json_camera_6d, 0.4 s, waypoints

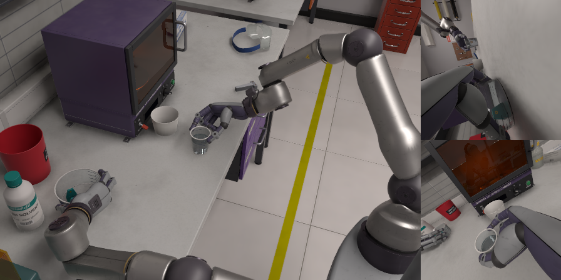R -24 -20 1257, -62 77 -15, -67 -42 61, 30, tips 16 15 137, 26 87 139, 6 37 98, -11 31 88. L -339 147 1110, -60 -10 79, -75 42 -51, 106, tips 17 17 133, 29 -117 136, 6 -118 136, -18 -119 132. Camera 885, 3 -75 -67
{"right": {"position": [-0.024, -0.020, 1.257], "rotation": [-0.403, -0.485, -0.776, -0.669, -0.422, 0.611], "gripper": 0.030, "thumb": [0.016, 0.015, 0.137], "index": [0.026, 0.087, 0.139], "middle": [0.006, 0.037, 0.098], "ring": [-0.011, 0.031, 0.088]}, "left": {"position": [-0.339, 0.147, 1.110], "rotation": [0.281, 0.901, 0.330, -0.751, 0.421, -0.509], "gripper": 0.106, "thumb": [0.017, 0.017, 0.133], "index": [0.029, -0.117, 0.136], "middle": [0.006, -0.118, 0.136], "ring": [-0.018, -0.119, 0.132]}}

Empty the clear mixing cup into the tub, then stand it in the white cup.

{"right": {"position": [-0.024, -0.020, 1.257], "rotation": [-0.403, -0.485, -0.776, -0.670, -0.422, 0.611], "gripper": 0.012, "thumb": [0.018, 0.031, 0.135], "index": [0.025, 0.071, 0.136], "middle": [0.005, 0.033, 0.090], "ring": [-0.011, 0.029, 0.079]}, "left": {"position": [-0.339, 0.147, 1.110], "rotation": [0.281, 0.901, 0.330, -0.751, 0.421, -0.509], "gripper": 0.098, "thumb": [0.016, 0.004, 0.136], "index": [0.028, -0.108, 0.139], "middle": [0.005, -0.114, 0.136], "ring": [-0.018, -0.117, 0.132]}}
